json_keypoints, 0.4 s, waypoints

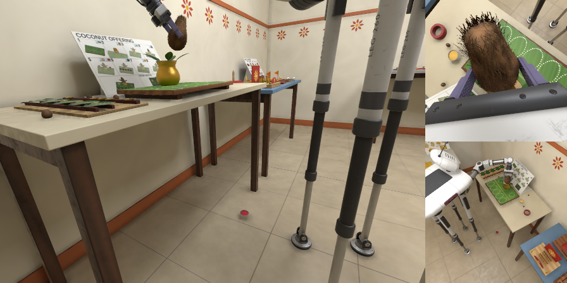R 714 -270 1019, -52 -28 -81, -47 88 0, 83. Base. Camera 430 701 866, 14 -93 -33, -99 -14 -5
{"arm": {"points": [776.6, -236.6, 1116.0, 738.0, -314.9, 1019.0, 689.6, -224.3, 1019.5]}, "base": [0.0, 0.0, 0.000]}

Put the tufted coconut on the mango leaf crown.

{"arm": {"points": [821.7, -164.3, 1085.5, 784.6, -256.0, 1004.7, 726.1, -190.8, 1005.1]}, "base": [0.0, -0.2, 0.000]}
